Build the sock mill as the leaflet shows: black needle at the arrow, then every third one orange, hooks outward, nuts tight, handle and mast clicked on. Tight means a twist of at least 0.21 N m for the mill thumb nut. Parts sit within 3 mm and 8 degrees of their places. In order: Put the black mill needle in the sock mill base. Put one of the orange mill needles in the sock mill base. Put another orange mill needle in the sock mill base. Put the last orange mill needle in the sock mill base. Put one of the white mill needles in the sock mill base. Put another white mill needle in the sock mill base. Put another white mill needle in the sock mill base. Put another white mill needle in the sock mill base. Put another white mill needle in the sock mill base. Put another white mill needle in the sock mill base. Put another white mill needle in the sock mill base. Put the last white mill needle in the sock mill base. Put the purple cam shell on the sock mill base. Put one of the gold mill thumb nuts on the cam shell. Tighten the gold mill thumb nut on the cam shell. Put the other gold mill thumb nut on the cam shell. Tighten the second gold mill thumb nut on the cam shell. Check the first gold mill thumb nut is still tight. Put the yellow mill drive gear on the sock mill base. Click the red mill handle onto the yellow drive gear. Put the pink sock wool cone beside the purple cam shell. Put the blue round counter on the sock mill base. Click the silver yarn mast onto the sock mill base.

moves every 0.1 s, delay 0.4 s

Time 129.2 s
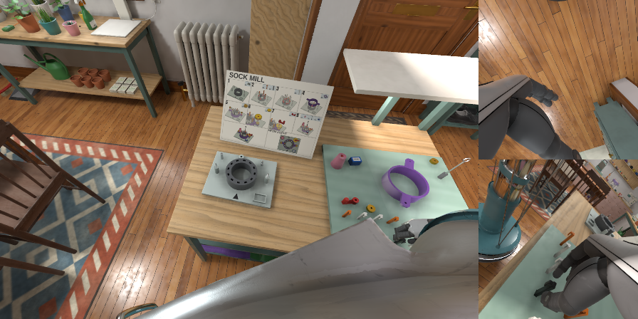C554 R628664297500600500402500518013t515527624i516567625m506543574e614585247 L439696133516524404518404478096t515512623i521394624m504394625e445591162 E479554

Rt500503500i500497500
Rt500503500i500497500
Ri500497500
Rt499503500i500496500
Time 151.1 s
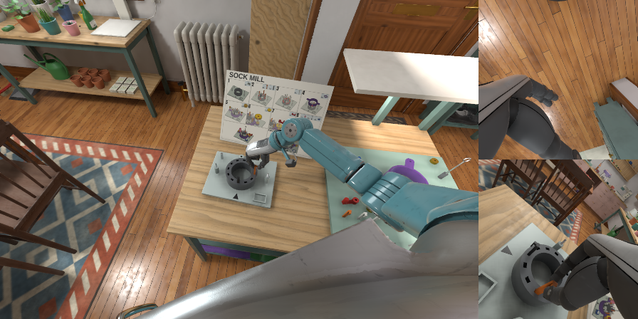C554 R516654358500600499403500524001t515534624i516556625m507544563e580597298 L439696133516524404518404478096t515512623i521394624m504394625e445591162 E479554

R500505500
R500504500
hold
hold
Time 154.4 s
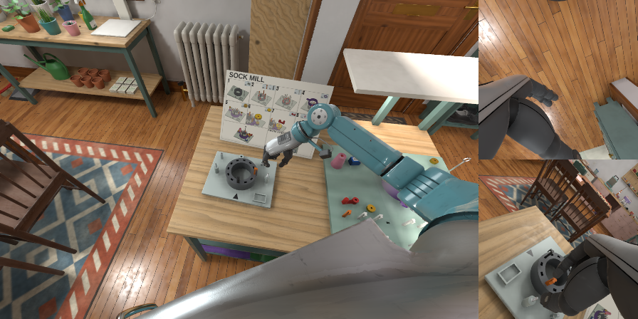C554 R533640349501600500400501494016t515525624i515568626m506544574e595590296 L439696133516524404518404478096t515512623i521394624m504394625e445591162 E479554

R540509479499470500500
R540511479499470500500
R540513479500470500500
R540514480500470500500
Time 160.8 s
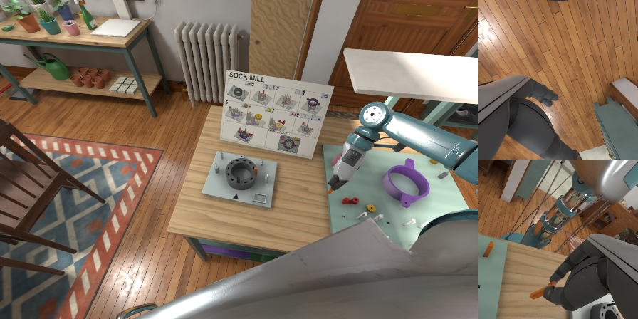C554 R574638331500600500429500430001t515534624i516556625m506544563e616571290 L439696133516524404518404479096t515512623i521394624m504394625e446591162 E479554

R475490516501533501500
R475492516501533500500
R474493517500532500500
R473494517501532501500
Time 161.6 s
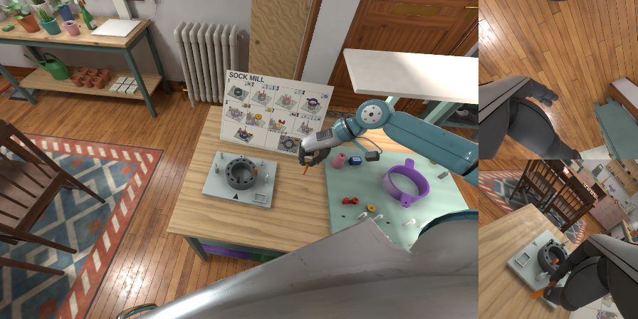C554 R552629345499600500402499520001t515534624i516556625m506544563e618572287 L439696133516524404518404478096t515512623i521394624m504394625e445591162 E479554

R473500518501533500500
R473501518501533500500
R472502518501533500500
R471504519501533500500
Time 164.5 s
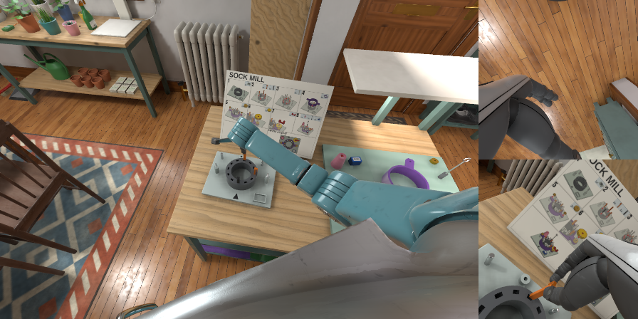C554 R506650375501600501521499598001t515534624i516556625m506544563e555599300 L439696133516524404518404478096t515512623i521394624m504394625e445591162 E479554

R500504500
R500505500
R500505500
R500506500
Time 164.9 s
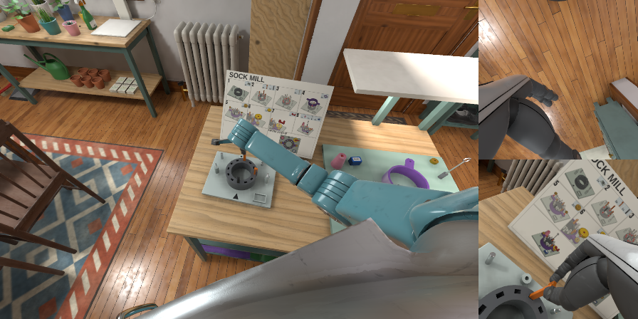C554 R506651375501600501521499598001t515534624i516556625m506544563e555599300 L439696133516524404518404478096t515512623i521394624m504394625e445591162 E479554

R500506500
R500506500
R500505500
R500506500
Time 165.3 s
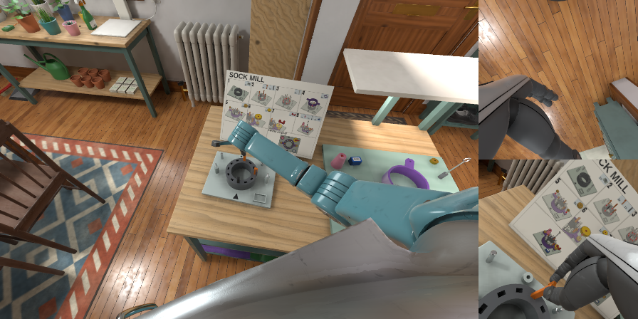C554 R506653375501600500521499598001t515534624i516556625m506544563e555599300 L439696133516524404518404479096t515512623i521394624m504394625e445591162 E479554

R500506500
R500505500
R500505500
hold
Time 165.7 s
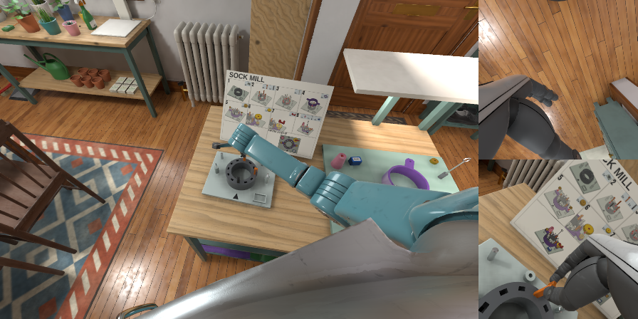C554 R506655375501600500521499598001t515534624i516556625m506544563e554600300 L439696133516524404518404478096t515512623i521394624m504394625e445591162 E479554

hold
hold
Rt500506498i501494498
Rt500501500i500499500
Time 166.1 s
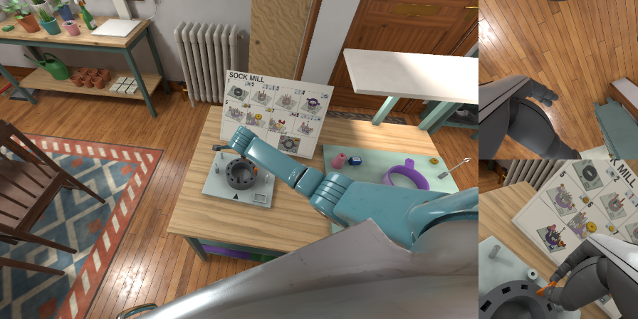C554 R506658375501600500521499598001t515534624i516556625m506544563e553600299 L439696133516524404518404478096t515512623i521394624m504394625e445591162 E479554

Rt500499500i500501500
Rt500498500i500502500
Rt500498500i500502500
Rt500497500i499503500
Rt500492500i499510500m500500502
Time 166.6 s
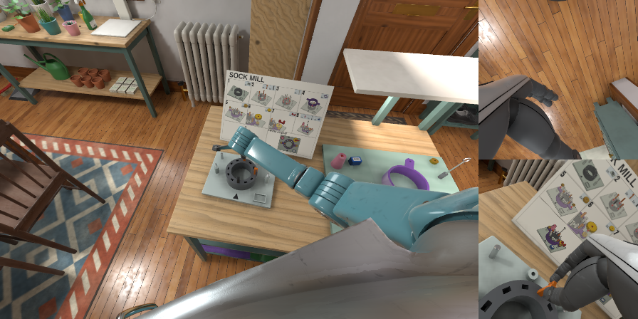C554 R506658375501600501521499598003t515533624i516557626m506544563e553600300 L439696133516524404518404478096t515512623i521394624m504394625e445591162 E479554

Rt500494500m500499507
Rt500497500
Rm500500503
Rm500500502
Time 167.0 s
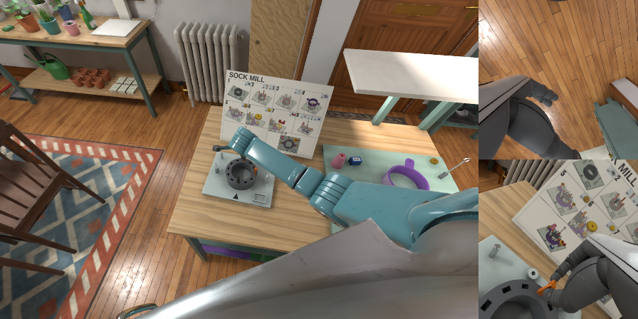C554 R506658375501600500521499598007t515530624i516559626m506544563e553600299 L439696133516524404518404478096t515512623i521394624m504394625e445591162 E479554

Rm500500502
hold
Rm500500502
Rm500500502
R500494500m500500502
R500484500m500500502
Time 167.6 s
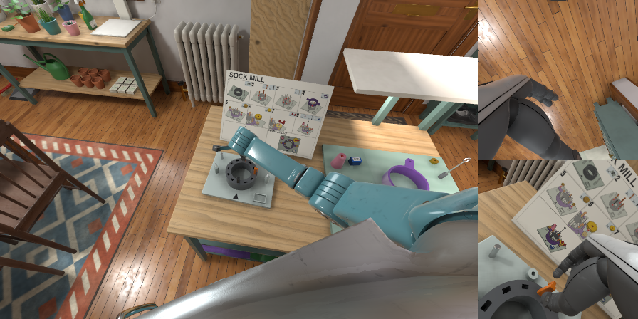C554 R506658375501600501521499598015t515526624i515568626m507543571e553600299 L439696133516524404518404479096t515512623i521394624m504394625e445591162 E479554

R501470499500499500500
R502458499500497500500
R504449497500493500500e519494508
R507443494500487500500
R511442490499480500500
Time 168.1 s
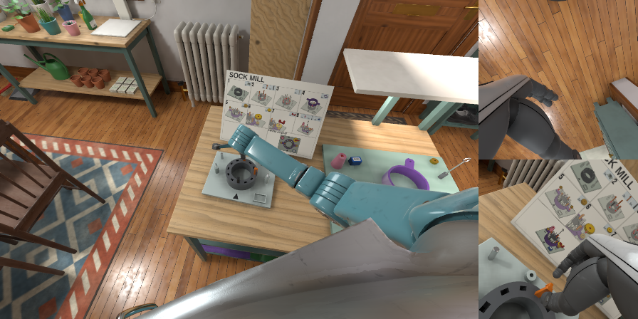C554 R506655375501600501521499598015t515526624i515568626m507543573e554600300 L439696133516524404518404479096t515512623i521394624m504394625e446591162 E479554

R514444486499475500500
R516447484499471500500
R517450483499469500500
R518453483499469500500
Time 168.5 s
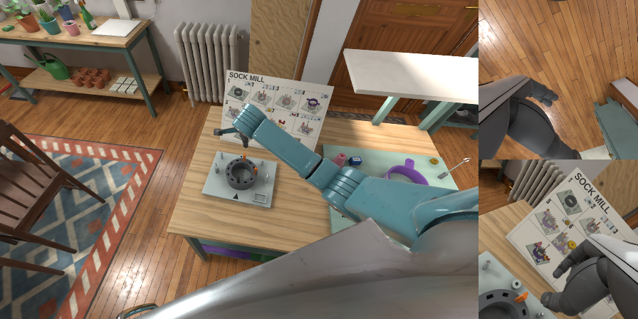C554 R508634373500600502510498599015t515526624i515568626m507543574e562598302 L439696133516524404518404479096t515512623i521394624m504394625e446591162 E479554

R519457482499468500500
R521462480499468500500
R523465478499468500500
R526472475499468500500
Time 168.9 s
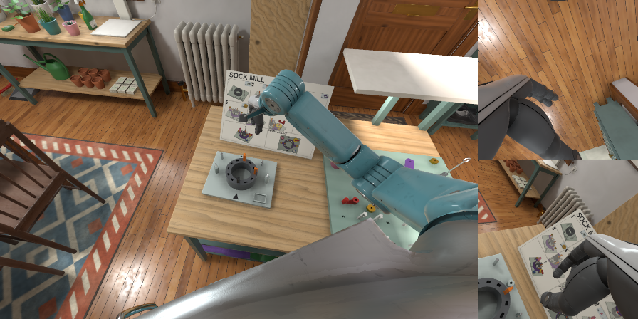C554 R514611367500600501470499595015t515526624i515568626m507543574e578592306 L439696133516524404518404479096t515512623i521394624m504394625e445591162 E479554

R529481471499468500500
R531494468499468500500
R531508467499468500500
R528519469499469500500
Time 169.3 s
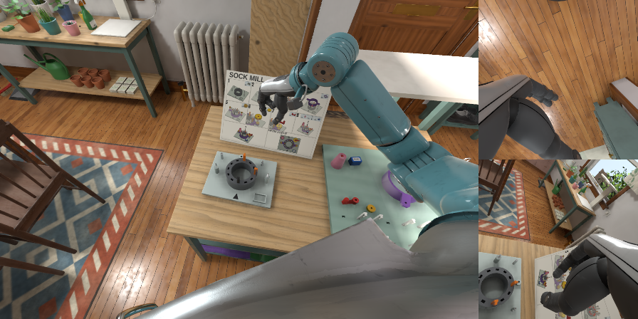C554 R523594358500600501430499572015t515526624i515568626m507543574e593582307 L439696133516524404518404479096t515512623i521394624m504394625e445591162 E479554

R526526472499469500500
R525531474499468500500
R525533475499468500500
R525534477499469500500
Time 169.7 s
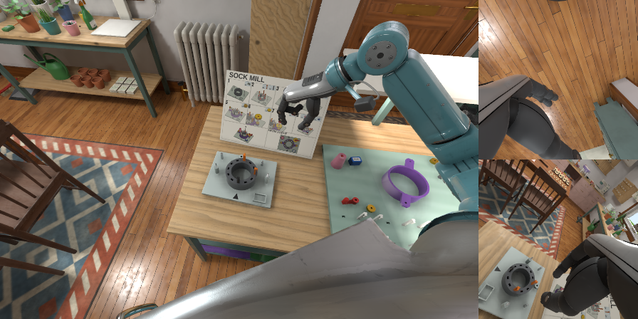C554 R536591345500600501405500532015t515526624i515568626m507543574e608576299 L439696133516524404518404478096t515512623i521394624m504394625e445591162 E479554

R525534478499469499500e503503489
R526533478499468499500e503502491
R526533478499468499500e503500493
R527534478500469499500
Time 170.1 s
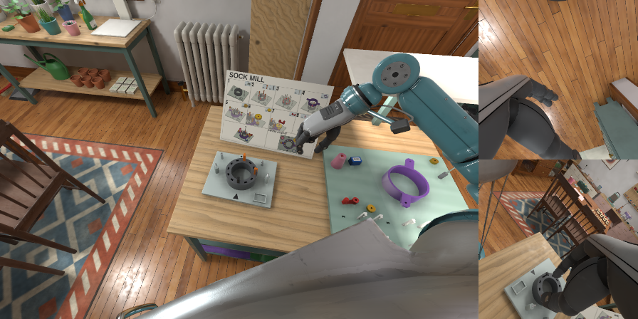C554 R547603333499600501401499485015t515526624i515568626m507543574e615576288 L439696133516524404518404478096t515512623i521394624m504394625e445591162 E479554

R529535478500469499500
R530536478500468500500e509488499
R531537478500468500500e509486500
R533538478500471499500
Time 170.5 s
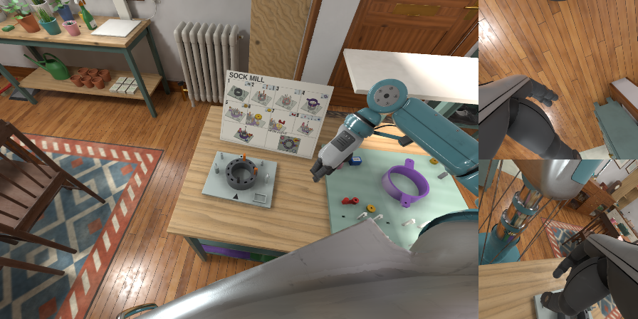C554 R558618324499600500418499442015t515526624i515568626m507543574e616577284 L439696133516524404518404479096t515512623i521394624m504394625e445591162 E479554

R534539477500476499500
R533538477500481500500
R531534480501486500500
R525528484501491500500
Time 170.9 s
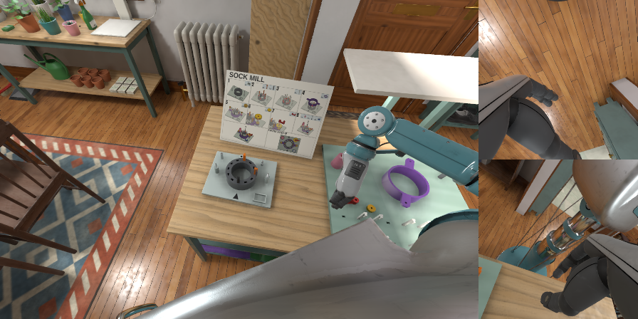C554 R571633314499600500453499412015t515526624i515568626m507543574e619573282 L439696133516524404518404478096t515512623i521394624m504394625e446591162 E479554

R519522488500495500500
R512514492
R505506497500499499500
R501501499
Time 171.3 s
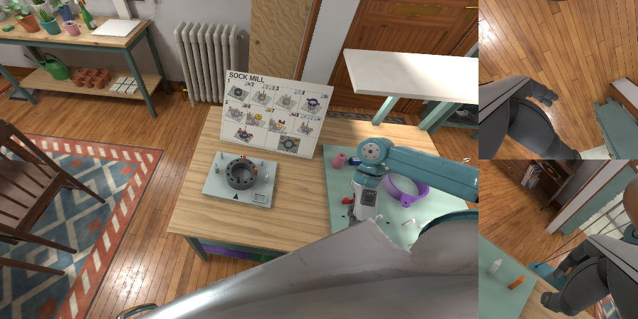C554 R585650305499600500481500402015t515526624i515568626m507543574e621571278 L439696133516524404518404478096t515512623i521394624m504394625e445591162 E479554

hold
hold
R500505500501503500500
R500511500501506500500
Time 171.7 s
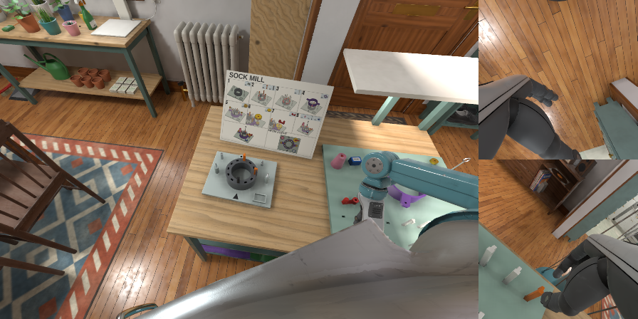C554 R591656301500600500486500401015t515526624i515568626m507543574e622572276 L439696133516524404518404478096t515512623i521394624m504394625e445591162 E479554

R500514500
R500514501
R500511501
R500508500
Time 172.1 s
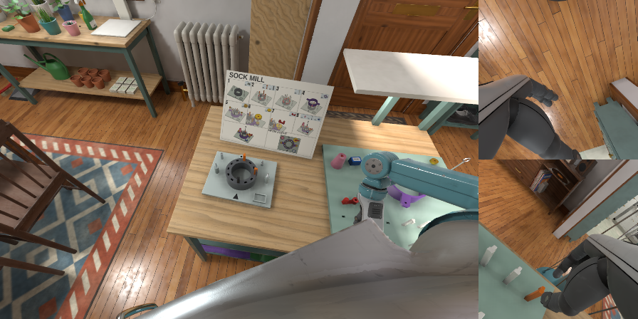C554 R591657301500600500485500401015t515526624i515568626m507543574e622572276 L439696133516524404518404479096t515512623i521394624m504394625e445591162 E479554

R500505500
hold
hold
hold
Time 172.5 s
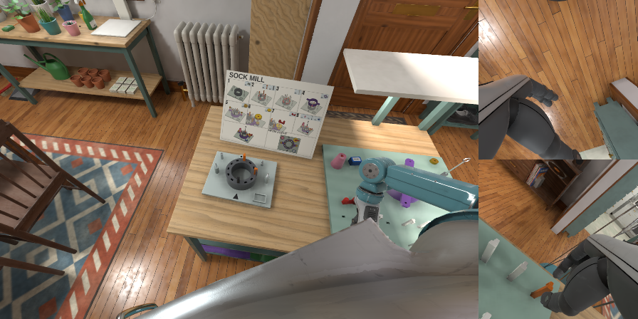C554 R591663301500600500481500402015t515526624i515568626m507543574e620576275 L439696133516524404518404478096t515512623i521394624m504394625e445591162 E479554

Rt500504501i500494500
hold
Rt500504500i500494500
Rt500506500i501494500
Rt500506500i501494500
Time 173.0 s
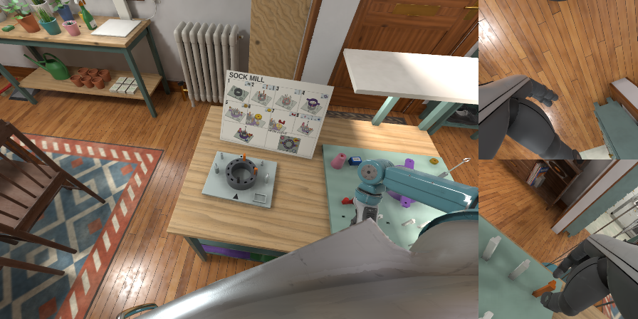C554 R591664301500600500481500402015t515526624i515568626m507543574e619577275 L439696133516524404518404479096t515512623i521394624m504394625e445591162 E479554

Rt500505500i501494500
Rt500505500i501494500
Rt500504499i500496499
Rt501509497i501492497m500501498
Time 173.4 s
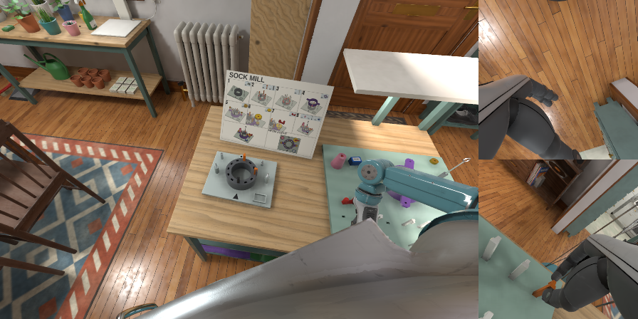C554 R591664301500600501481500402005t515531625i516561626m507543574e619577275 L439696133516524404518404479096t515512623i521394624m504394625e445591162 E479554

Rt501514495i502487494m500500497
Rm500500497
Rt501514495i502486495m500500497
Rm500500497
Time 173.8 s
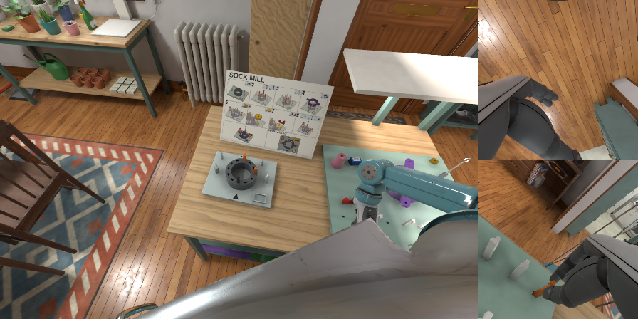C554 R591664301500600501481500402002t515534625i516558626m507543574e619577275 L439696133516524404518404478096t515512623i521394624m504394625e445591162 E479554

Rm500500497
Rm500500497
R500494500
R500483500m500500497
R496476502500501500500
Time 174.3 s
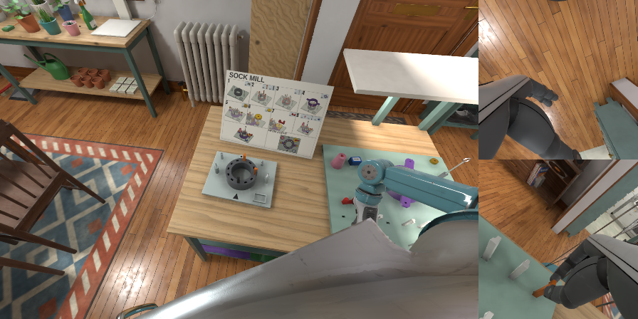C554 R591664301500600500481500402000t515535624i516557626m507544570e619577275 L439696133516524404518404478096t515512623i521394624m504394625e445591162 E479554

R489475507500502500500m500500497
R477477515499505500500
R463479523499510500500
R454482528499516500500t501513496m500501499
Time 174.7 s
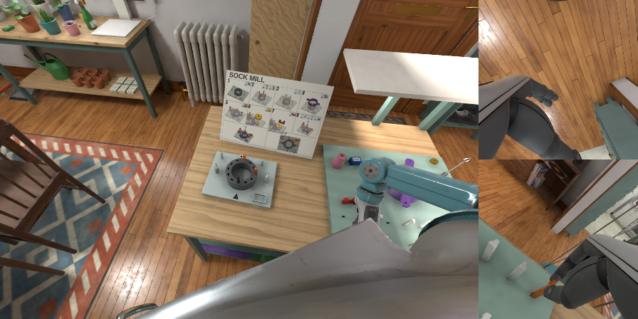C554 R591661301500600501481501402000t515535624i516557626m507544566e621574275 L439696133516524404518404479096t515512623i521394624m504394625e445591162 E479554

R451484531500521501500
R450486532500524501500
R450488532500527501500
R450490532500528501500
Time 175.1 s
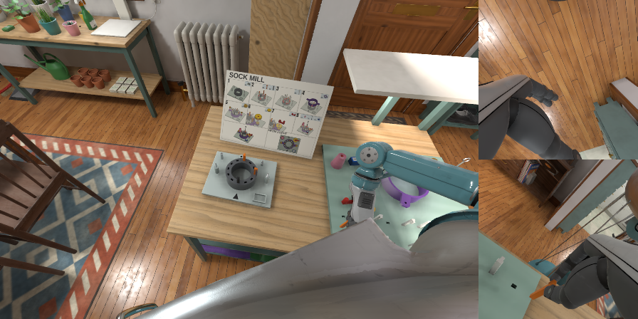C554 R581651307500600500473500404000t515535624i516557626m507544564e619575279 L439696133516524404518404479096t515512623i521394624m504394625e445591162 E479554

R450490532500529501500e471521512
R449490531500529501500
R449491531500529501500
R450491532500529501500
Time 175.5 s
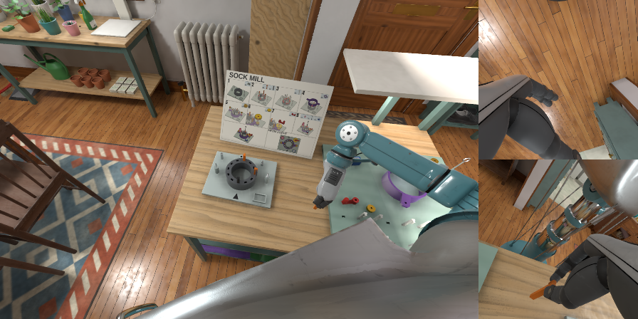C554 R560644321500600500442499419001t515535624i516557626m507545563e609584286 L439696133516524404518404478096t515512623i521394624m504394625e445591162 E479554

R450491532500529501500
R450492532500528501500
R450493532501528501500
R449494532501526501500
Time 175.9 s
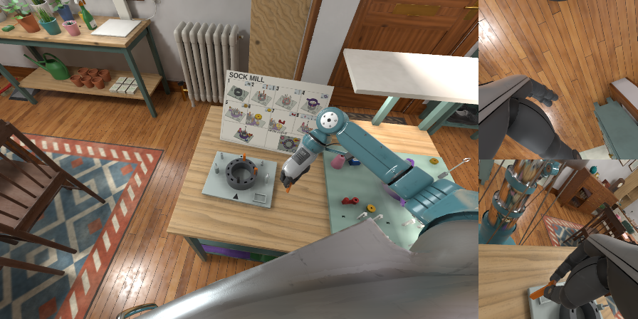C554 R538640334499600499413498450001t515535624i516557626m507545563e596592291 L439696133516524404518404478096t515512623i521394624m504394625e445591162 E479554

R449495532501524500500
R451499531501519500500
R454505529501513501500
R465514522501508500500
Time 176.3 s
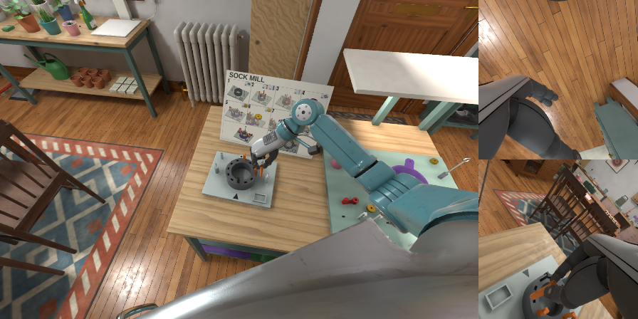C554 R516636348497600499401497490001t515535624i516557626m507545563e582597297 L439696133516524404518404479096t515512623i521394624m504394625e445591162 E479554

R482524512502504500500
R495529504
R500528500
R501520500
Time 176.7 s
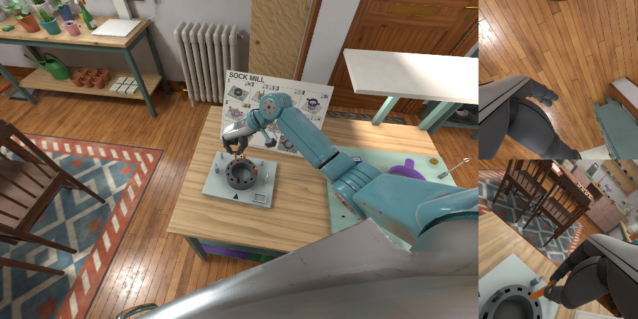C554 R495636361497600499402497518001t515535624i516557626m507545563e564596304 L439696133516524404518404479096t515512623i521394624m504394625e446591162 E479554

R501510500
hold
hold
hold
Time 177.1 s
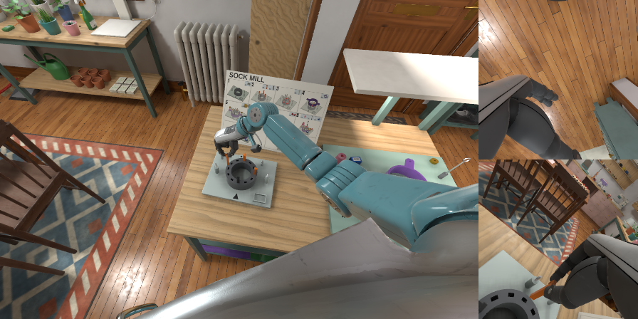C554 R489646364496600501402496521001t515535624i516557626m507545563e557596304 L439696133516524404518404478096t515512623i521394624m504394625e445591162 E479554

R500501500
R500502499499501500500
R500503499
R500503499499501501500
R500503499
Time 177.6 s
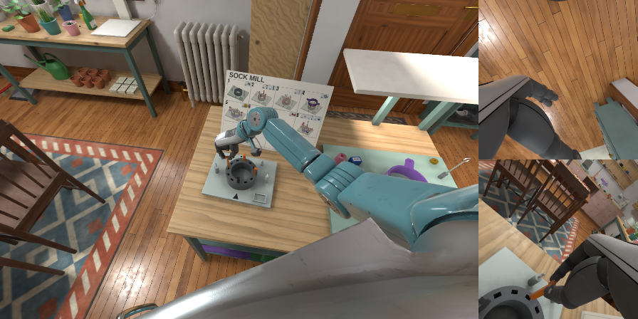C554 R490648364497600501402496521001t515535624i516557626m507545563e557597304 L439696133516524404518404478096t515512623i521394624m504394625e445591162 E479554

R500503499
R500503500
R500503500
R500503500
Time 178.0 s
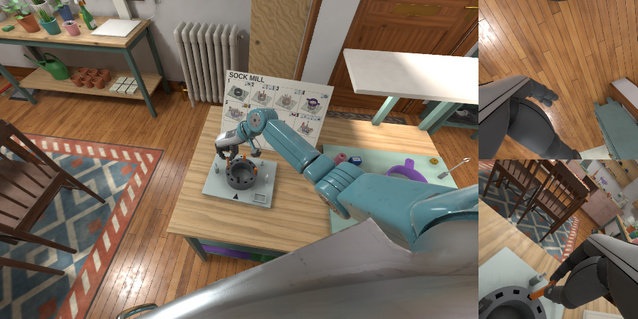C554 R490649364496600500403496522001t515535624i516557626m507545563e557597304 L439696133516524404518404478096t515512623i521394624m504394625e445591162 E479554

R500503500
R500504500
R500505500
R500505500
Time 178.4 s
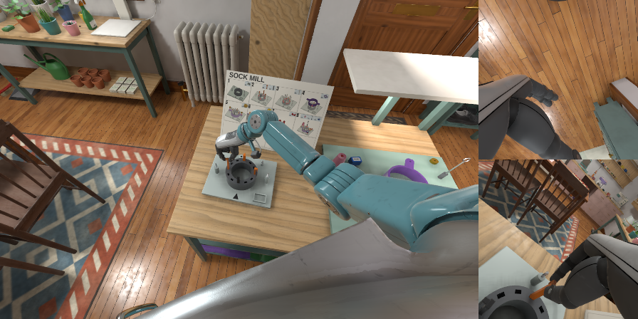C554 R490651364496600500403496523001t515535624i516557626m507545563e557597303 L439696133516524404518404478096t515512623i521394624m504394625e445591162 E479554

R500506500
R500506500
R500505500
R500505500
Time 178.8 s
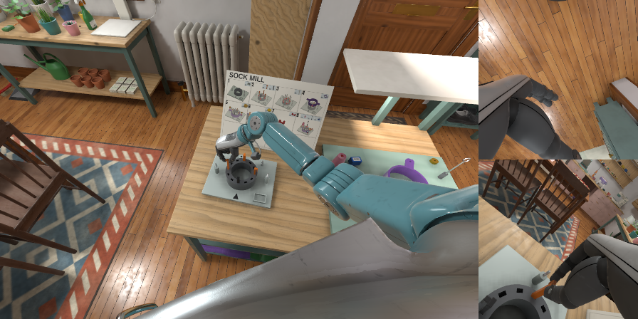C554 R490652364496600500403496522001t515535624i516557626m507545563e556597303 L439696133516524404518404478096t515512623i521394624m504394625e445591162 E479554

R500506500
R500506500
R500505500
R500504500
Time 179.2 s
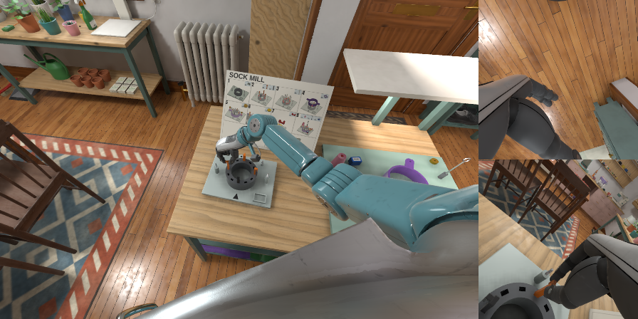C554 R490655364496600500403496522001t515535624i516557626m507545563e555597303 L439696133516524404518404478096t515512623i521394624m504394625e445591162 E479554

hold
hold
hold
Rt501507498i501492497
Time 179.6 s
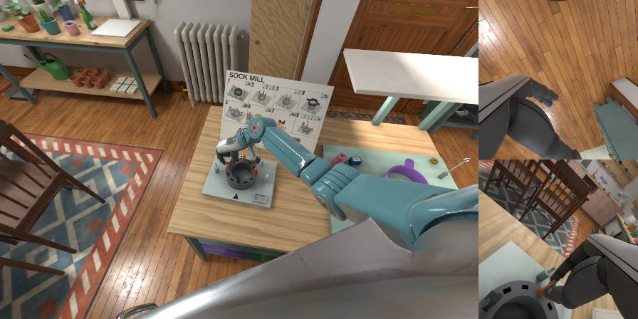C554 R490657364496600500403496523001t515535624i516557626m507545563e555597303 L439696133516524404518404479096t515512623i521394624m504394625e445591162 E479554

Rt501500500i500499500
Rt500499500i500501500
Rt500499500i500502500
Rt500498500i500502500
Rt500497500i500503500
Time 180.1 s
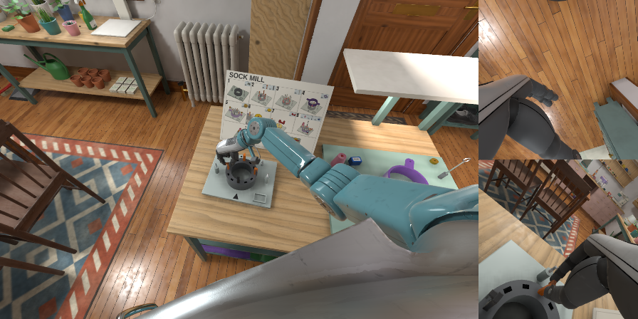C554 R490658364496600500403496523001t515535624i516557626m507545563e554597303 L439696133516524404518404478096t515512623i521394624m504394625e445591162 E479554

Rt500492500i499509500m500500502
Rm500499507
Rt500495500m500500505
Rm500500503
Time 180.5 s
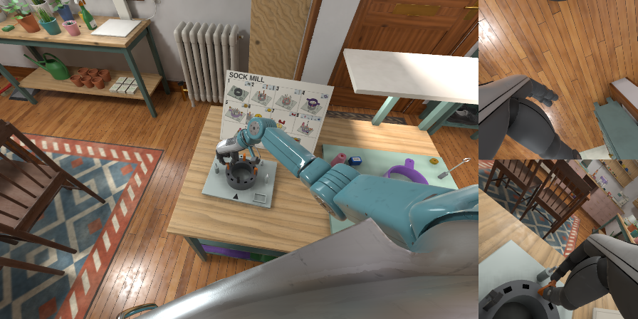C554 R490658364496600500403496523005t515532625i516560626m507545563e554597303 L439696133516524404518404479096t515512623i521394624m504394625e445591162 E479554

Rm499498504
Rm499498504
hold
Rm500500502
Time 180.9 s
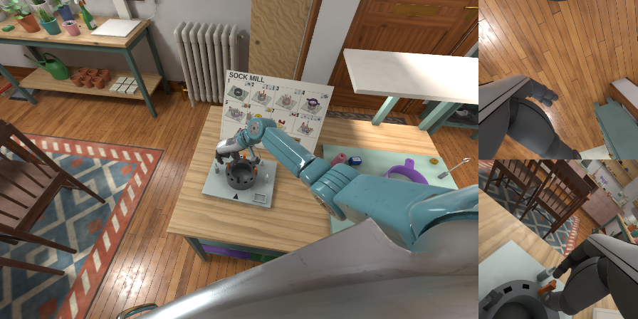C554 R490658364496600500403496523016t515526625i515568626m507544568e554597303 L439696133516524404518404478096t515512623i521394624m504394625e445591162 E479554

Rm500501502
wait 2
R500489500m500501501
R501478500
R507473498
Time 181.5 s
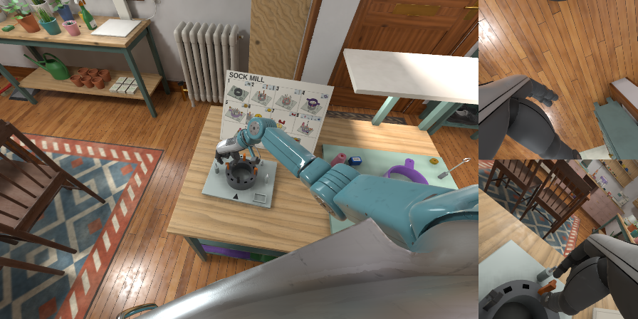C554 R490658364496600500403496523016t515525625i515569626m506542573e554597303 L439696133516524404518404478096t515512623i521394624m504394625e445591162 E479554

R516474495500501500500
R532477489499504500500e530508485
R547481484499507500500
R555485481500510500500
